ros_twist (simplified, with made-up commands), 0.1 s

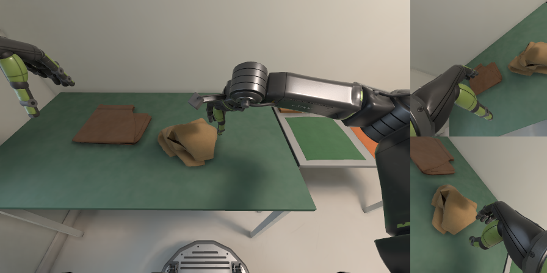R 469 -34 959, 0 -1 -100, 94 33 0, 48, tips 15 15 125, 21 77 125, 4 78 125, -12 78 122, -27 79 109. L 402 341 1115, 0 0 -100, -100 0 0, 96, tips 15 12 123, 21 -106 124, 4 -106 125, -13 -107 122, -28 -104 102. Base. Head 0 48. Camera 100 2 1312, 67 0 -74, 0 -100 0

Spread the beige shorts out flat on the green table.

right_twist: {linear: {x: 0.023, y: 0.013, z: -0.130}, angular: {x: -0.02, y: -0.01, z: 0.52}}
right_gripper: {position: 0.043}
right_thumb: {thumb_x: 0.000, thumb_y: -0.022, thumb_z: 0.010}
right_index: {index_x: 0.000, index_y: 0.025, index_z: 0.010}
right_middle: {middle_x: 0.000, middle_y: -0.011, middle_z: 0.010}
right_ring: {ring_x: 0.000, ring_y: 0.000, ring_z: 0.000}
right_little: {little_x: 0.000, little_y: 0.000, little_z: 0.000}
left_twist: {linear: {x: 0.000, y: 0.000, z: 0.000}, angular: {x: 0.00, y: 0.00, z: 0.00}}
left_gripper: {position: 0.096}
left_thumb: {thumb_x: 0.000, thumb_y: 0.000, thumb_z: 0.000}
left_index: {index_x: 0.000, index_y: 0.000, index_z: 0.000}
left_middle: {middle_x: 0.000, middle_y: 0.000, middle_z: 0.000}
left_ring: {ring_x: 0.000, ring_y: 0.000, ring_z: 0.000}
left_little: {little_x: 0.000, little_y: 0.000, little_z: 0.000}
cmd_vel: {linear: {x: 0.000, y: 0.000}, angular: {z: 0.00}}
head: {pan: 0.00, tilt: 0.00}
